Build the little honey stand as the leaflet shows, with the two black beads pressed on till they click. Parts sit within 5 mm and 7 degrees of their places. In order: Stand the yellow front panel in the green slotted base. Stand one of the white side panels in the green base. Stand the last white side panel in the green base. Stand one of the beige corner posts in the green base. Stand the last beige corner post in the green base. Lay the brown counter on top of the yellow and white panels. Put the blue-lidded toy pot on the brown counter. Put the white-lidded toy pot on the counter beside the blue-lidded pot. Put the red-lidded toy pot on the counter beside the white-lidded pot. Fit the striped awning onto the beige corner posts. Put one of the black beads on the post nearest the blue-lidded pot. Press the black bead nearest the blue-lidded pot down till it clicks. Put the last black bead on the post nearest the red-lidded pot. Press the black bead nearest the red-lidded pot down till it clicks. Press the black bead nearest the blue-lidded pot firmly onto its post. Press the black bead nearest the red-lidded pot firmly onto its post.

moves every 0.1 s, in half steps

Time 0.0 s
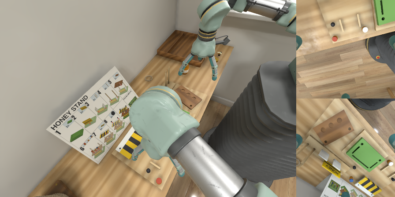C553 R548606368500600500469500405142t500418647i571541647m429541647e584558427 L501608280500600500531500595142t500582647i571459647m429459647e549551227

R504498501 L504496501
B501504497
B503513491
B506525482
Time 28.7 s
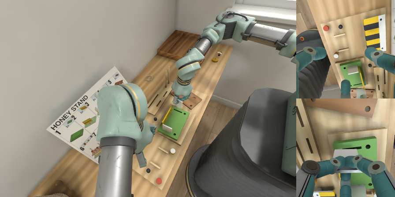C553 R528646353494600504538506408002t500492645i506502645m489506647e581577401 L485608284500600500404500527070t500543647i537479647m463479647e494558214

R512528481500472500500
R507524491500488500500t499512493i483499491m521485484
hold
hold
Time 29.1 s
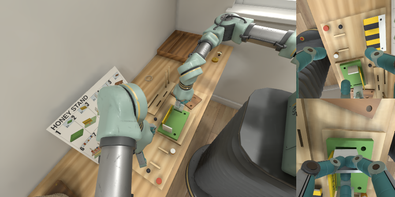C553 R529650351493600504549507413002t500492645i506502645m489506647e580579400 L485608284500600500404500527070t500543647i537479647m463479647e494558214

hold
Rt499512494m522485484
Rt499512494i484500492
R503500503498500501500t499512494
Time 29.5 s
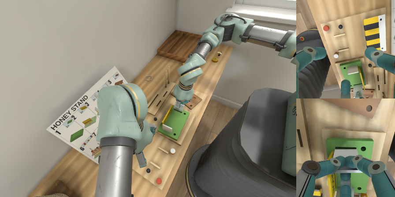C553 R529650351493600504549507413002t500492645i506502645m489506647e580579400 L485608284500600500404500527070t500543647i537479647m463479647e494558214

R503502505495500503500t499512493
R500506506493500502500t499511493m522485483
R501506504t499511493
R501506502t499511493
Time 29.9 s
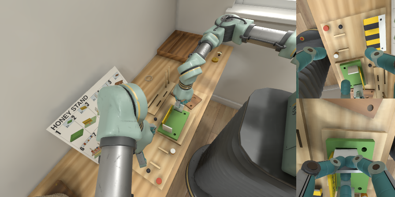C553 R529651351492600501549505413002t500492645i506502645m489506647e581581401 L485608284500600500404500527070t500543647i537479647m463479647e494558214

Rt499511493i484500492
Rt498511493
Rt498511494
Rt500513493i483491488m521488486
hold
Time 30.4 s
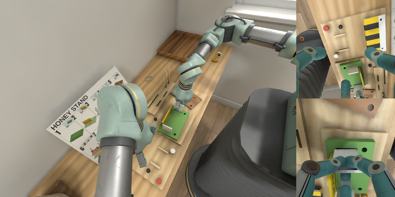C553 R529651351492600501549505413002t500492645i506502645m489506647e582581401 L485608284500600500404500527070t500543647i537479647m463479647e494558214

hold
hold
hold
R502500501
R502504499
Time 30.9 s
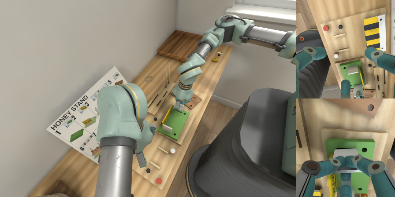C553 R529652351492600501549505413002t500492645i506501645m490506647e582581401 L485608284500600500404500527070t500543647i537479647m463479647e494558214

R504506499
hold
R504506499498500499500
R502508501497500497500
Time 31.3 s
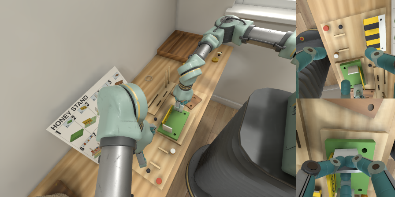C553 R529652351492600501549504413001t500492645i506501645m489506646e582582401 L485608284500600500404500527070t500543647i537479647m463479647e494558214

R499512502496500493500
R504498501500500500500
Rt500513492
R507494498
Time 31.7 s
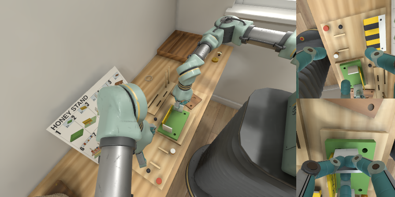C553 R529653351493600500549504413001t500492645i506501645m489506646e582582401 L485608284500600500404500527070t500543647i537479647m463479647e494558214

hold
hold
hold
R502492501
R502486501
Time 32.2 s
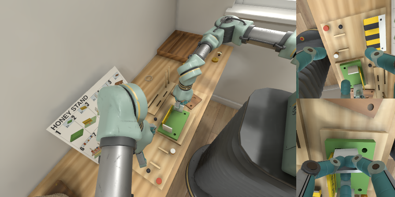C553 R529652351493600500549504413001t500492645i506501645m489506646e582582401 L485608284500600500404500527070t500543647i537479647m463479647e494558214

hold
hold
R504494501
hold
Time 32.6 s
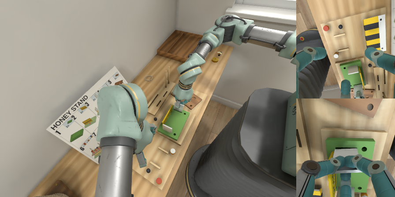C553 R529651351493600500549504413001t500492645i506501645m489506646e582581401 L485608284500600500404500527070t500543647i537479647m463479647e494558214

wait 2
R502496501499506502500
R502494501499510502500
R502498501
R502502501
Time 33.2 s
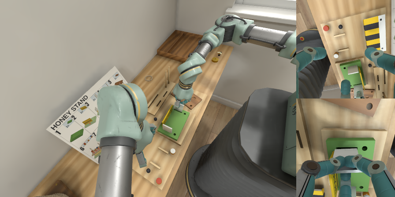C553 R529651351492600500546504411001t500492645i506501645m489506646e582581401 L485608284500600500404500527070t500543647i537479647m463479647e494558214

hold
R502502501500502500500
hold
hold
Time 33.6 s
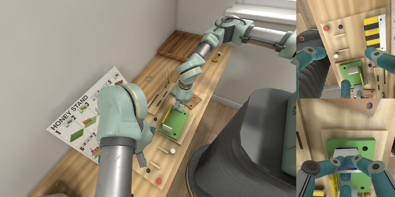C553 R529651351492600500545504411001t500492645i506501645m489506646e582582401 L485608284500600500404500527070t500543647i537479647m463479647e494558214

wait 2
R502498499
R502500499
R502504499
R504506499
R504506499
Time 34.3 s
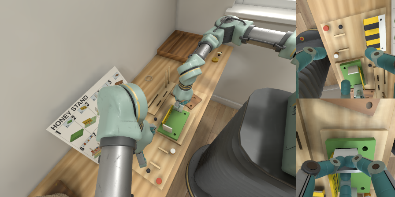C553 R529652351492600501544504411001t500492645i506501645m489506646e582582401 L485608284500600500404500527070t500543647i537479647m463479647e494558214

R506504500
R504506499499500498500
R502508501497500495500
R499512502495500495500
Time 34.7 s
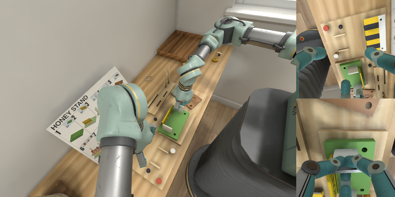C553 R529653351493600500544503410001t500492645i506501645m489506646e582583401 L485608284500600500404500527070t500543647i537479647m463479647e494558214

R497512503495500495500
R497512503495500495500
R497512503495500495500
R499510502
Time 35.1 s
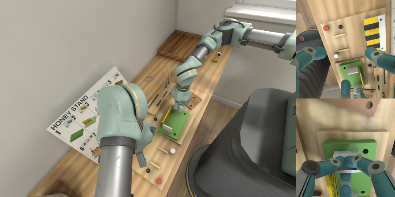C553 R528656351496600498545499410001t500492645i506501645m489506646e581585400 L485608284500600500404500527070t500543647i537479647m463479647e494558214

hold
hold
hold
hold
Rt500507497i491496495m511494494
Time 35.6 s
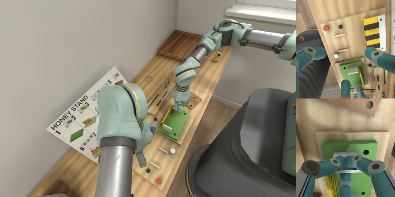C553 R528657351497600497544498410001t500492645i506501645m489506646e581585400 L485608284500600500404500527070t500543647i537479647m463479647e494558214

R502496501t500500501i499500500m501500500
R502494501501500498500t500498500i501501500m499501500
R502490501t500497500i502501500m498501500
R501474502t500497499i503502499m497501499
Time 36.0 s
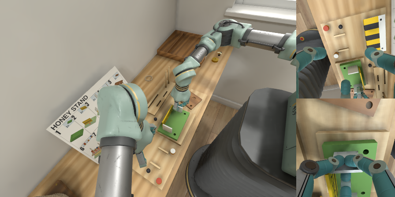C553 R528656351498600497545498410007t500489646i508502645m487508647e581585400 L485608284500600500404500527070t500543647i537479647m463479647e494558214

R502456509500498500500t500492500i508506500m494503499
R493440538500492500500t500492500i510508501m493504499
R486432569502486501500t500493501m496502500
R477432602502480501500
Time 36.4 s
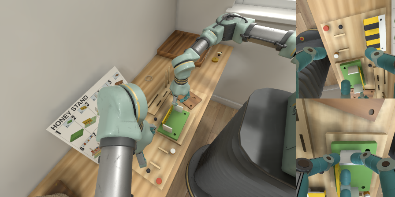C553 R527648357498600497548498412024t500481646i517509646m481511646e582580401 L485608284500600500404500527070t500543647i537479647m463479647e494558214

R472434619502476501500t500498501i502502501
R469438629502474499500
R469440630502472499500t500499500
R469440630502472499500
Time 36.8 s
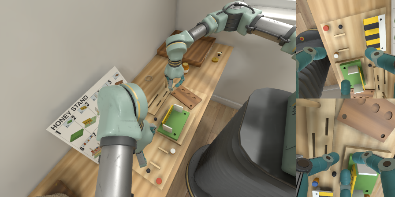C553 R522638377499600498560499420026t500479647i518510647m481510646e586571405 L485608284500600500404500527070t500543647i537479647m463479647e494558214

R469440630502472499500
R470442627502474501500
R472448619504474501500
R479470594502480501500
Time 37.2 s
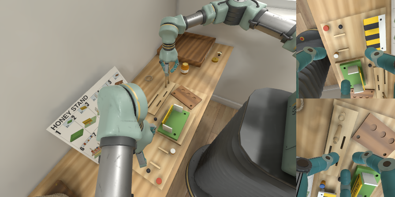C553 R517630396500600499571499429026t500479647i518510647m481510646e587564405 L485608284500600500404500527070t500543647i537479647m463479647e494558214

R486494565502486501500
R494506536502492499500
R499508516
R503502505502498501500
